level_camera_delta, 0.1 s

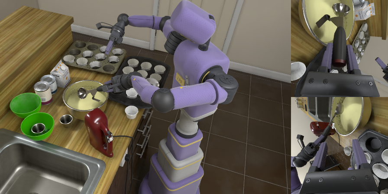R -136 793 1126, -40 55 -73, -10 77 63, 49. L -116 847 922, -68 63 38, -25 -69 68, 25. Camera 1042, 4 70 71, 100 -6 0

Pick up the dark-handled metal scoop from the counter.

R500500501501499501500 L498505499478518505475
